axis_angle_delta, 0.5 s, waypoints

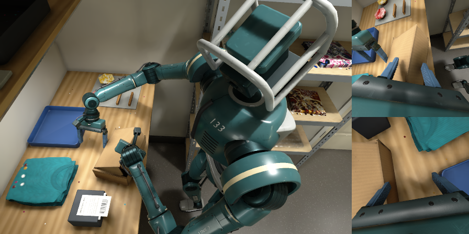R 555 -222 72, 14 42 -90, 92 -38 -4, 109. L 383 -131 141, 9 -67 -74, -82 38 -44, 60. Base. Camera 318 388 961, -15 -62 -77, -98 17 5

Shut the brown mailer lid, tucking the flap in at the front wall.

right position: -0.2 0.1 -0.1; rotation: 0.37 0.80 0.47 0.4; gripper: 11.0
left position: 1.6 -0.7 0.2; rotation: 0.43 0.90 0.06 5.0; gripper: 5.9
